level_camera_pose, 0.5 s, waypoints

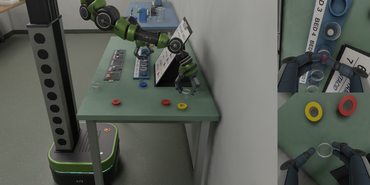R 225 613 1090, 1 100 0, -86 1 51, 44, tips 0 -31 146, 12 30 147, -12 30 147. L 21 596 1478, 6 100 1, 99 -6 16, 5, tips 0 12 129, 12 -11 131, -12 -10 131. Base. Camera 655, -1 49 87, 100 2 0
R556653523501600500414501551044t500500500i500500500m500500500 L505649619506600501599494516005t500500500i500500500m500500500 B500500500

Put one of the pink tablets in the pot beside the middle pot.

R556654522500600500414500551044 L505649619506600501599494516000t500494496i500504498m500504498
